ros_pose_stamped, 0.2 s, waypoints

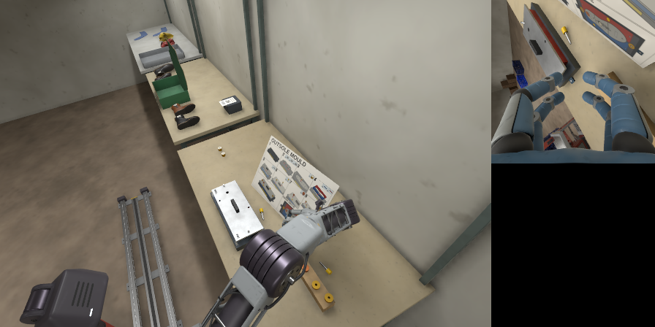R 838 346 144, -44 56 -71, 49 -51 -70, 30, tips 18 -23 147, 18 23 146, -18 23 147, -18 -23 147. Base. Camera 527 -114 1035, 24 68 -69, 90 -43 -11
pose: {position: {x: 0.8383, y: 0.3462, z: 0.1438}, orientation: {x: -0.862, y: -0.333, z: 0.111, w: 0.366}}
gripper: {position: 0.0295}
thumb: {thumb_x: 0.0184, thumb_y: -0.0227, thumb_z: 0.1468}
index: {index_x: 0.0184, index_y: 0.0228, index_z: 0.1463}
middle: {middle_x: -0.0184, middle_y: 0.0231, middle_z: 0.1467}
ring: {ring_x: -0.0184, ring_y: -0.0227, ring_z: 0.1467}
base: {forward: 0.0000, left: 0.0000, turn_left: 0.000}

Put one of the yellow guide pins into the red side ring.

pose: {position: {x: 0.8667, y: 0.2650, z: 0.1417}, orientation: {x: -0.742, y: -0.497, z: -0.071, w: 0.445}}
gripper: {position: 0.0293}
thumb: {thumb_x: 0.0184, thumb_y: -0.0226, thumb_z: 0.1468}
index: {index_x: 0.0184, index_y: 0.0229, index_z: 0.1463}
middle: {middle_x: -0.0184, middle_y: 0.0234, middle_z: 0.1466}
ring: {ring_x: -0.0184, ring_y: -0.0222, ring_z: 0.1467}
base: {forward: 0.0000, left: 0.0005, turn_left: 0.000}
